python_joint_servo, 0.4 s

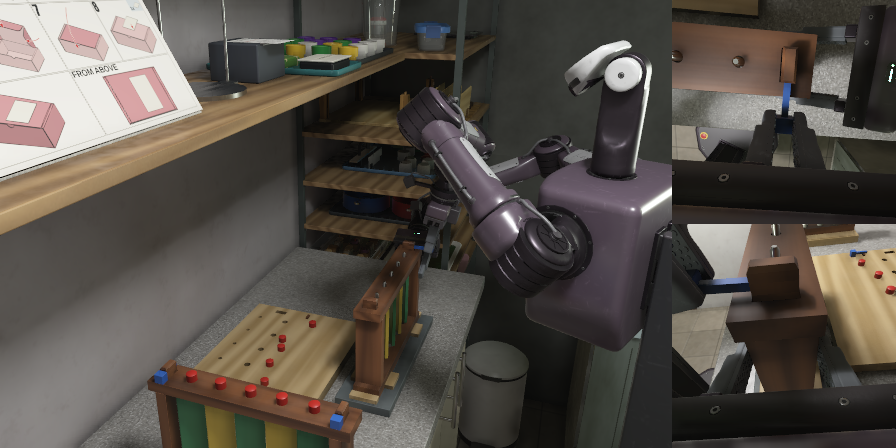R joints 90 35 -115 73 -27 68 43, 517 -51 161, -38 83 -41, 91 41 -1, 55. L joints 127 -6 -115 89 -68 27 27, 469 -69 237, 18 8 -98, 40 -92 0, 15. Torso joints 840. Base. Camera -315 1049 828, 65 -66 -37, -71 -70 0
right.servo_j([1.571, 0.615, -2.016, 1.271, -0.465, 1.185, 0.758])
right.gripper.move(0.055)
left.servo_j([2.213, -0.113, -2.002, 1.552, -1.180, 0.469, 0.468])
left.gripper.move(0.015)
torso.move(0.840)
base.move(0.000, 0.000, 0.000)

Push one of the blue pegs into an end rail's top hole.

right.servo_j([1.570, 0.619, -2.014, 1.275, -0.462, 1.182, 0.754])
right.gripper.move(0.045)
left.servo_j([2.211, -0.112, -2.013, 1.536, -1.179, 0.469, 0.452])
left.gripper.move(0.000)
